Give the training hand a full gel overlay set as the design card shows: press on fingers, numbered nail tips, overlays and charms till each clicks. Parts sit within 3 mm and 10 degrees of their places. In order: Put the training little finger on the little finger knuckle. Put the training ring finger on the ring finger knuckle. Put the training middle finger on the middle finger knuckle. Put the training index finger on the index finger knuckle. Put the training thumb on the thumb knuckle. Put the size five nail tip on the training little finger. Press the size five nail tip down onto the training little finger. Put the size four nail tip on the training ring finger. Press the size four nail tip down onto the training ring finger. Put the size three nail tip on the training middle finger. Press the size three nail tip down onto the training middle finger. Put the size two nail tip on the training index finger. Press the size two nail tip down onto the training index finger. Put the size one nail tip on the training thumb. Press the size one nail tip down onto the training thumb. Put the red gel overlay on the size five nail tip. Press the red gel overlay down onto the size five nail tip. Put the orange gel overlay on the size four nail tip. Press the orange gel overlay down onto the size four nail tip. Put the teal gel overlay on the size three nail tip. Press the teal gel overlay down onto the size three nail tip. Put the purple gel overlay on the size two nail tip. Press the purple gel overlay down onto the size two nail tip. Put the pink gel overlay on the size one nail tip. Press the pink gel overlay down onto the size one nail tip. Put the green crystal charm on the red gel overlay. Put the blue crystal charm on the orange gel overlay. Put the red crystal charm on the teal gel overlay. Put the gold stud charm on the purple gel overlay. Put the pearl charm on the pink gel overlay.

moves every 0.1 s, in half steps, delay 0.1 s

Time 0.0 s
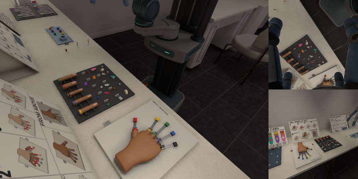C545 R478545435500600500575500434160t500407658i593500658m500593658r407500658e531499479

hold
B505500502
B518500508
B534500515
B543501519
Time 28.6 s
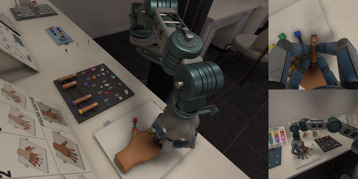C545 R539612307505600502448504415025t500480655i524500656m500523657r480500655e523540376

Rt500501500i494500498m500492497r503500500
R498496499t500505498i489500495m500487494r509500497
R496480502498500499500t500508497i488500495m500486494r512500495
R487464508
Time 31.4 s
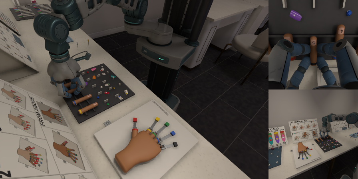C545 R444617359500600500489500401022t500480656i521500656m500521657r480500655e477537421

R500500500i491498495m498489495r512498494
R500504500i491498495m498489495r512498494
R500512500i491498495m498489495r512498494
R500516500t500507497i491498496m498489495r512498494
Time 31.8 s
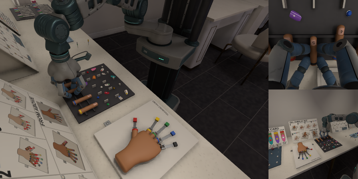C545 R444617359500600500489500401022t500480656i521500656m500521657r480500655e477537421

R500514500i491498496m498490495r512498494
R500508500i491498496m498490495r512498494
Ri491498496m498489495r512498494
Ri491498496m498489495r512498494
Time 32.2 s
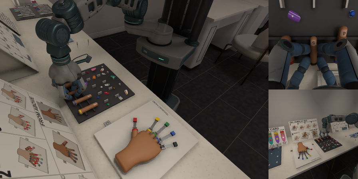C545 R444620359500600500489500401022t500480655i522500656m500522657r480500655e477538421

Ri491497496m497490495r512498494
Ri491497496m497490495r512498494
Ri491497497m497490496r512498494
Ri491497497m497490496r512498494
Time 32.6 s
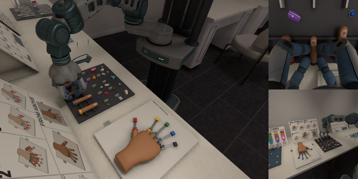C545 R444620359500600500489500401022t500480655i522500656m500522656r480500655e477538421

Ri491497496m497490496r512497494
Ri491497496m497490496r512497494
R500502500i491497496m497490496r512497494
Ri491497496m497490496r512497494
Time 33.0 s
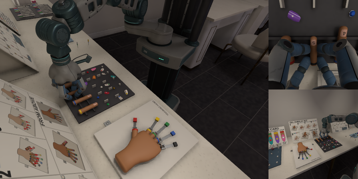C545 R444620359500600500489500401023t500480655i522500656m500522657r480500655e477538421

Ri492497496m497490496r512497494
Rt500507496i492497496m497490495r512497494
Rt500506497i493498497m498492496r510498495
Rt500502499i497499499m499497499r504499498
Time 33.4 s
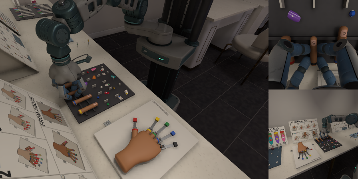C545 R444620359500600500489500401022t500480655i522500656m500522657r480500655e477538421

Rt500499500i501500500m500501500r499500500
Rt500497500i503500500m500503500r497500500
Rt500496500i504500500m500504500r497500500
Ri503500500m500503500
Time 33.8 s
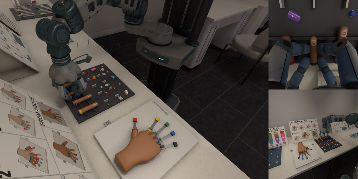C545 R444620359500600500489500401026t500479655i523500656m500523657r478500655e477538421

Rr498500500
Rt500498501i502500500m500502500r498500501
Rt500497501r497500501
R502498501t500497502i502500501r497500502
Rt500497501m500501500r497500501
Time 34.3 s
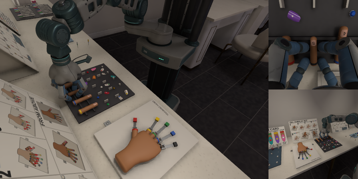C545 R444620359500600500489500401035t500474656i527500656m500527657r475500656e477538421

R505498503r497500501e502504504
R508498506
R510496507i501500500
R508498506
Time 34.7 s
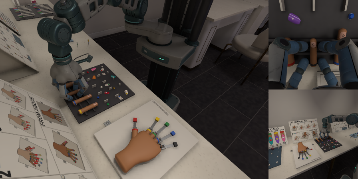C545 R445619360500600499489499401037t500472657i528500657m500528657r472500657e478538422

Rt500499501
Ri502500501
hold
R503502502t500497501i503500501
hold
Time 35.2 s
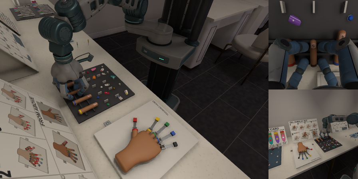C545 R446619360500600499489499401036t500473657i527500657m500528657r472500657e478537423

Rt500496501i503500501
Rt500509501i491500501m500490501r509500501
R502502501t500510501i490500501m500489501r511500501
Rt500505500i496500500m500495500r505500500
Rt500502498i495500497m500495497r505500497
Rt500506496i489500494m500490494r510500494
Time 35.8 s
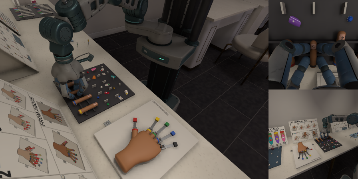C545 R446619360500600500489500401024t500479659i522500659m500522659r477500659e478537423

R500498500t500509495i486500493m500486493r513500493
R501486498
R505470496t500507496m500488494
R519458489502502501500
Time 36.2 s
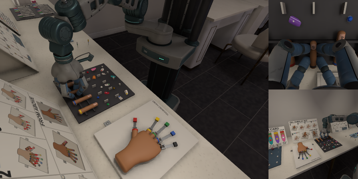C545 R446618360500600500489500401022t500480657i521500657m500521657r479500657e478537423

R546456475502506501500
R573460460500510500500
R595468448500512500500i487500493r512500494e542492473
R607476441500514500500t500509496i485500492m500486492r514500493
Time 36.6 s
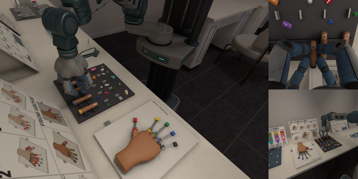C545 R454610355500600500485500401022t500479656i521500657m500521657r479500657e483533421

R612480437500514500500i484500492m500485492r515500493
R613484439500514500500i485500492
R613490439500514500500e549506456
R613494439500516500500
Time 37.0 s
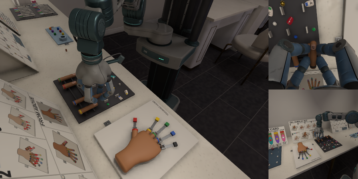C545 R477605343500600500475500403022t500480656i520500656m500520656r479500656e493531413

R612498437501516498500
R613500436500514500500
R612502437498514499500
R613502439498514499500e553524442
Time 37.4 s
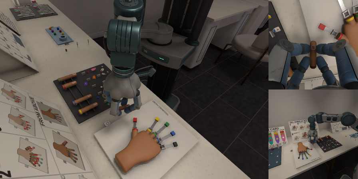C545 R501604329500600501464500407022t500480656i520500656m500520656r479500656e504534401

R612506440500514500500e560526439
R608510440500514500500e561524437
R600512444498514499500e555524443
R584514453498512499500e549524451
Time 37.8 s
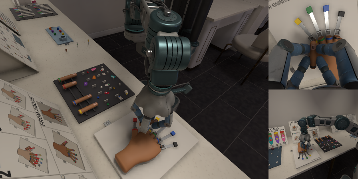C545 R524606317500600501455501411022t500480656i520500656m500520656r479500656e516538388

R569520462497508501500e547520462
R552524472499506502500e539520471
R530524484
R512520493498502499500
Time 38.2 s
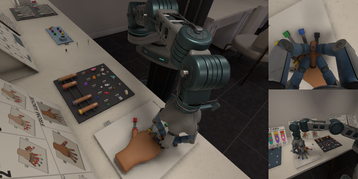C545 R540609308500600500448500414022t500480656i520500656m500520656r479500656e526543379

R504512498
R500502500
Ri485499493m501486493r515499493
Ri485499493m501486493r515499493
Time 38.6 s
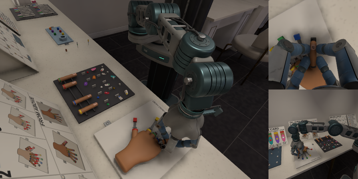C545 R541612307500600500448500415022t500480656i520500656m500520656r479500656e526545378

R500500500i485499493m501486493r515499493
R500506500500498500500i485499492m501486493r515499492
R501516498i485499492m501486493r515499492e501514498
R501520498500498500500i485499492m501486493r515499492
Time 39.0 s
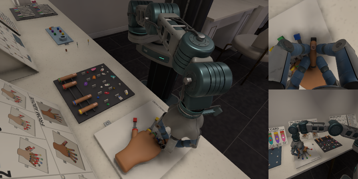C545 R541613307500600500448500415022t500480656i520500656m500520656r479500656e526545378

R500518500i485499493m501486493r515499493
R500514500i485499493m501486493r515499493
R500514500i485498493m501486493r515498493
R500510500i485498492m501486493r515498493
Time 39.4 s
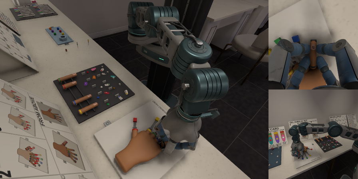C545 R541617307500600500449500414022t500480656i520500656m500520656r479500656e526547378

Ri485498492m501486493r515498493
Ri485498492m501486493r515498493
Ri485498493m501486493r515498493
Ri485498493m501486493r515498493
Rt500514493i477498487m501478487r523498487
Rt500520489i469498480m501469480r531498480
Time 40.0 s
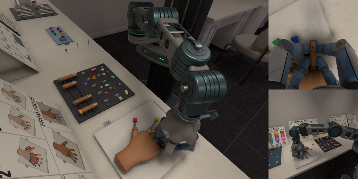C545 R541618307500600500449500414022t500480656i520500656m500520656r479500656e526548378

R500504500501500498500i468498479m501469480r532498480
R500508500501500496500i468498479m501469480r531498480
R500512500502500494500i469498479m501469480r531498480
R500516500502500494500i469498479m501469480r530498480
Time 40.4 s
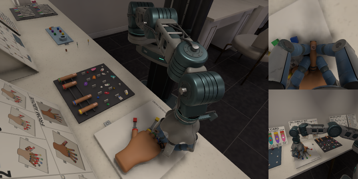C545 R541619307502600500449501414020t500481656i519500656m500519656r480500656e525548377

R500518500502500494500i469498479m501469480r530498480
Ri468498479m501470480r530498481
Ri468498479m501470481r529498482
Ri468498479m501470481r529498482
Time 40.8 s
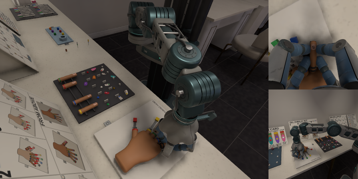C545 R541619307504600500448502414019t500481656i519500656m500519655r481500655e524548376

Ri468498479m501470481r529498482
Ri468498479m501470481r529498482
R501518503i468498479m501470481r529498482
R501522503502498497500i468498479m501470481r529498482
R501524503i468498479m501470481r529498482
R501528503t500520488m500469480r530500481
R501528503502500497500
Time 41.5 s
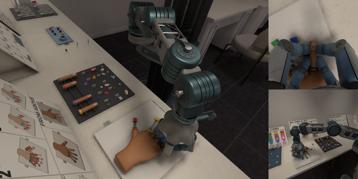C545 R541619307504600500449503414019t500481655i519500656m500519655r481500655e523548376

hold
hold
R501530503
R502532501e496518495
R502536501
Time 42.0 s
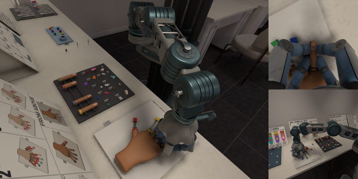C545 R541619307505600500448503414019t500481655i520500656m500519655r481500654e523547376

R501538503
hold
R502538501
hold
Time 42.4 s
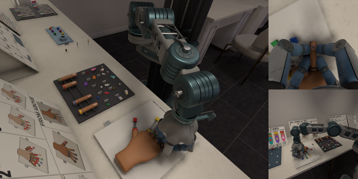C545 R541619307505600500448502414019t500481655i519500656m500519655r481500654e523549376

hold
R502518501t500510495i483500491m500484491r515500492
R502498501t500501500i500500501m500501500r500500501
R502478501t500498500i502500500m500502500r498500500
